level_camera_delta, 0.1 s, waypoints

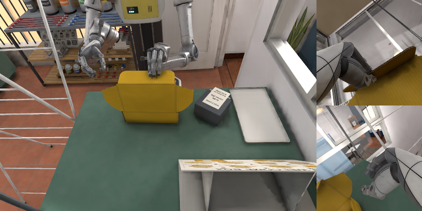R -297 491 660, 50 47 -73, -83 -1 -56, 28, tips 15 29 134, 25 73 135, 7 73 135, -12 73 132. L -58 451 562, -8 26 -96, 2 96 26, 0, tips 17 -39 134, 20 -53 135, 6 -54 134, -11 -54 131. Base. Camera 690, -5 75 66, 100 7 0

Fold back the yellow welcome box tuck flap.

R500500500500500501518t498490500i500510501m500510500r500510500 L500515505502500500500t500499499i501499500m500499500r500499500 B500500500
